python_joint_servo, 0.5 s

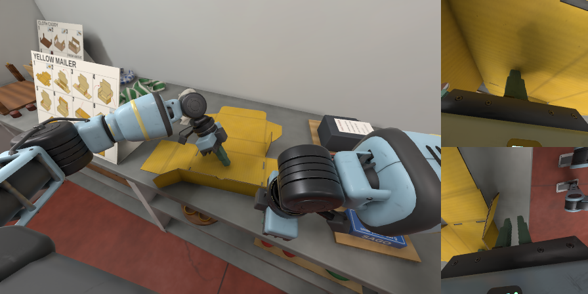R joints 125 24 -95 123 79 -83 9, 407 -38 830, 16 7 -98, -99 -3 -17, 14. L joints 106 34 -77 82 104 -74 -45, 567 102 798, -13 -53 -84, 99 0 -15, 0. Torso joints 318. Base. Camera 219 22 1221, 68 19 -70, 27 -96 0
right.servo_j([2.188, 0.417, -1.666, 2.155, 1.385, -1.443, 0.150])
right.gripper.move(0.014)
left.servo_j([1.853, 0.590, -1.345, 1.425, 1.821, -1.295, -0.783])
left.gripper.move(0.000)
torso.move(0.318)
base.move(0.000, 0.000, 0.000)

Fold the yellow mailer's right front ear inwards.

right.servo_j([2.146, 0.532, -1.708, 2.106, 1.314, -1.386, 0.003])
left.servo_j([1.845, 0.584, -1.350, 1.415, 1.812, -1.287, -0.788])
